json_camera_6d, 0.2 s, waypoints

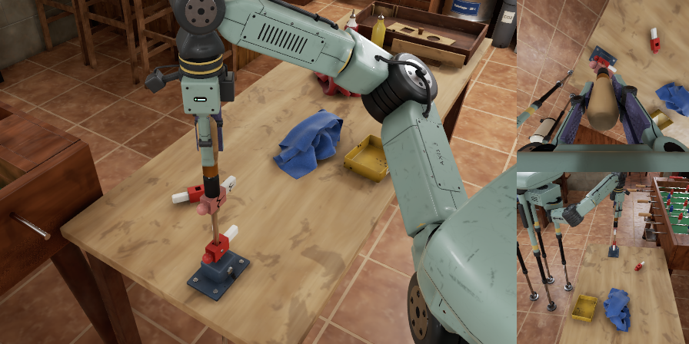R -83 -39 784, 0 77 64, 1 -64 77, 30. Base. Camera 806, 0 -77 -64
{"arm": {"position": [-0.083, -0.039, 0.784], "rotation": [-1.000, -0.009, 0.010, 0.014, -0.640, 0.768], "gripper": 0.030}, "base": [0.000, 0.000, 0.000]}

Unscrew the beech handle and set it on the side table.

{"arm": {"position": [-0.081, -0.052, 0.773], "rotation": [-1.000, -0.009, 0.010, 0.014, -0.640, 0.768], "gripper": 0.000}, "base": [0.000, 0.000, 0.000]}
